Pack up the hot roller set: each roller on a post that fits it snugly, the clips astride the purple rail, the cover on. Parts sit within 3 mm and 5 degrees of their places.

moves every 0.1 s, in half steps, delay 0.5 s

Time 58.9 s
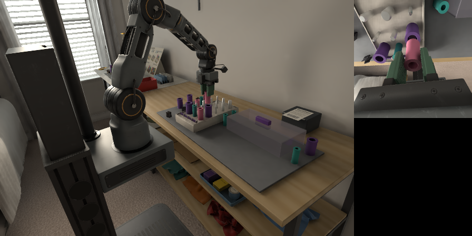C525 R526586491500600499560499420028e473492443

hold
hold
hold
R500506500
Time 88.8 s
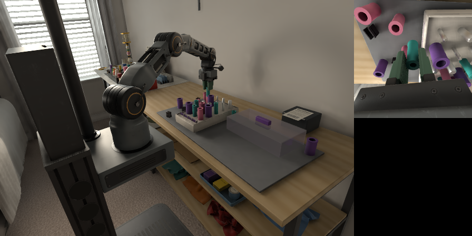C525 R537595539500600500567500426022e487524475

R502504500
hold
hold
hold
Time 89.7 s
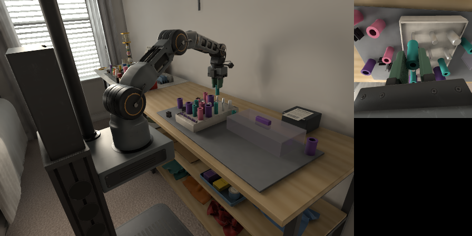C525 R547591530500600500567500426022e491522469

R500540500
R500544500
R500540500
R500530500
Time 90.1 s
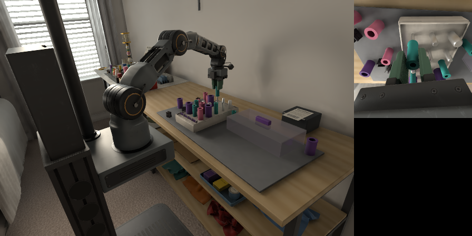C525 R547594530500600500567500426022e492522469

R500516500
R500506500
hold
hold
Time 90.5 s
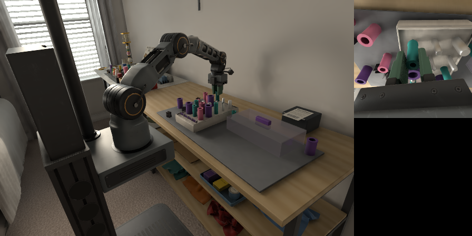C525 R547602530500600500567500426022e493525471

R500502500500500500510
R500502500500500500507
hold
hold
hold
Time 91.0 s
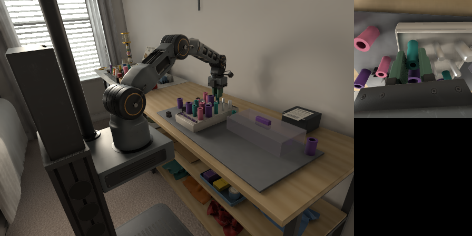C525 R547605530500600500567500426022e493526471

hold
R500486500
R500460500
R499438506502500498500
R494426519503500496500
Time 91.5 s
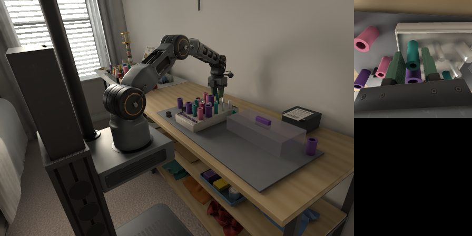C525 R547605530500600500567500426029e493527471

R485450542507500491508
R474492570512500486500
R469530587514500484500
R469542591516500482500
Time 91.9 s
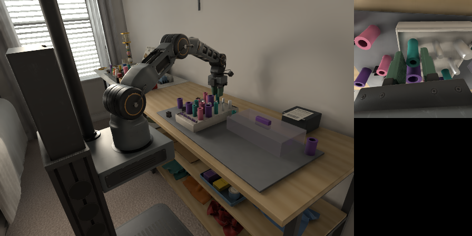C525 R547602530500600500567500426029e493525471

R469544589518500482500
R468544585516500482500
R473540576514500484500
R479532561512500486500
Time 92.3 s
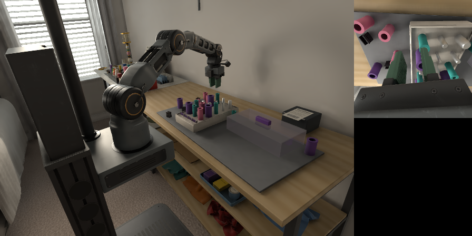C525 R544592538506600505567500426030e489522472

R485522542509500491500
R491512523505500493500
R497508510
hold
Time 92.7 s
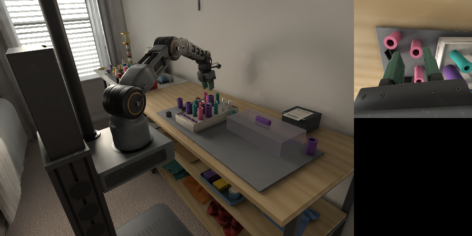C525 R537601556518597516567500426037e484529480

hold
hold
R500506498502500500500
R498516498
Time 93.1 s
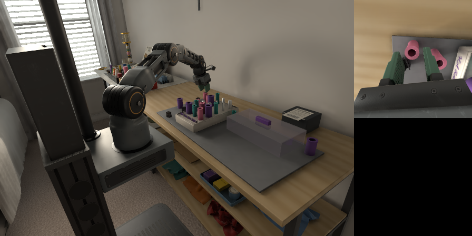C525 R534606566525594522567499426037e482535484

R498534500502500502500
R500546500500500502487
R502538500500500500500
R500516500
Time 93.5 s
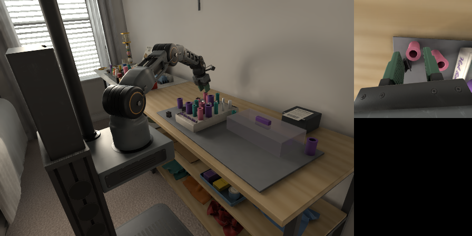C525 R534606566526594522567499426037e482535484

hold
hold
hold
hold
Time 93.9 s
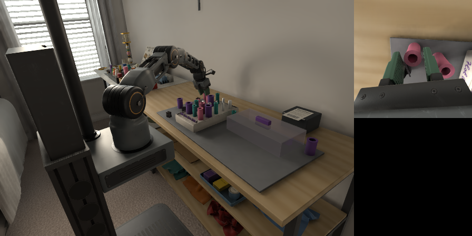C525 R534614566525594523567500426037e482538485

R500500500500500500494
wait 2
R502474498
R503446494
R508418481
R514410468
R522414447
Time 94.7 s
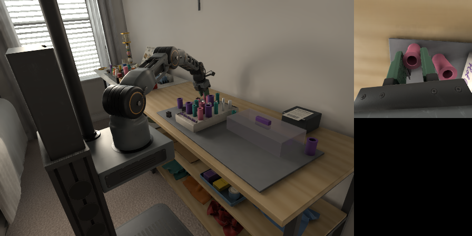C525 R533615566526594523567500426028e482539485

R530428430
R534448415
R539466406
R540482402
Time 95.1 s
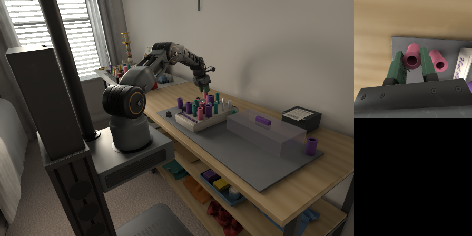C525 R534605565526594524567500426028e482532483

R542490402
R540494402
R537498409498500500500
R529510428
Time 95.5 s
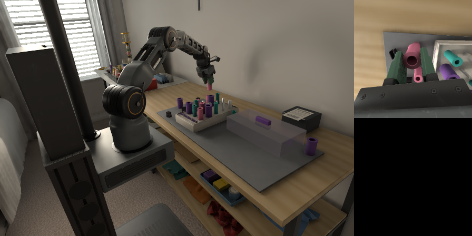C525 R540590551526594524567500426028e482517473

R520522451
R511522474
R505514489
hold
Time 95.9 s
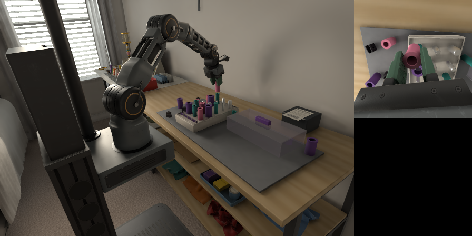C525 R549587531526594524567500426028e484507461

R500502500
hold
hold
R498506500502500502500
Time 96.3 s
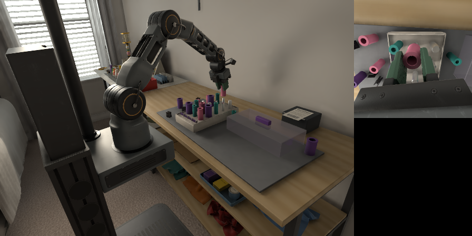C525 R553590520526594523567500426028e486505457

R498512498
R500518498502500502500
R500522500
R500530500
R498538500
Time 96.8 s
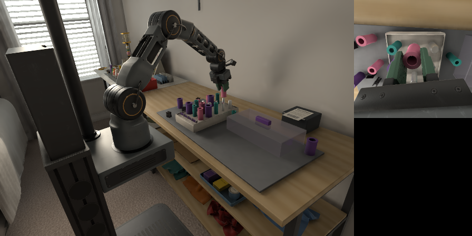C525 R553591519526594523567500426028e486505457

R500542500
R500540500
R500530500
R498518500
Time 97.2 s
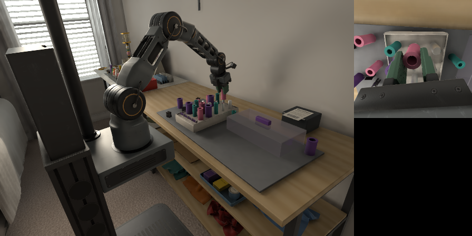C525 R553595519525594524567502426028e487506457

hold
hold
hold
R500504500500500502510
